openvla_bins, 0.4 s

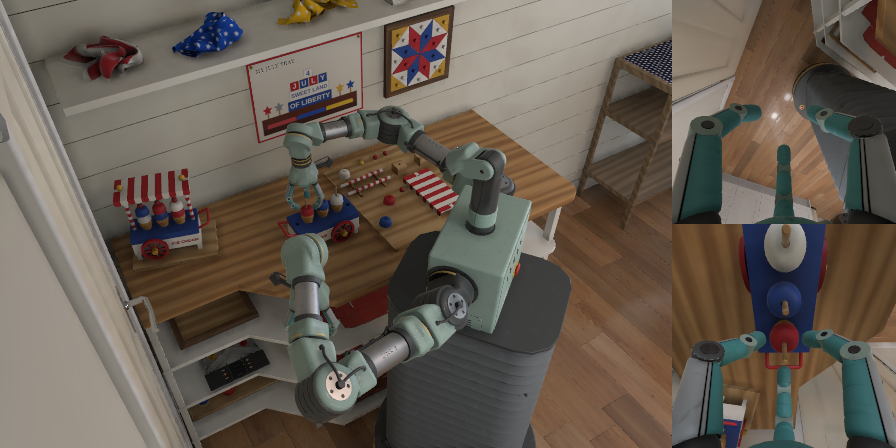R -92 -69 1879, 5 74 68, -3 68 -73, 49, tips 0 -32 146, 28 16 146, -28 16 146. L -53 233 1392, 4 73 68, 1 -68 73, 60, tips 0 38 147, 33 -18 146, -33 -19 147. Base. Camera 1395, -4 -73 -68

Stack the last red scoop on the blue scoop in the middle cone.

163 88 122 128 121 122 100 128 126 128 129 129 128 127 128 128 128 128 128 128 128 128 107 128 128 128 128 128 128 128 128 128 128 128 128
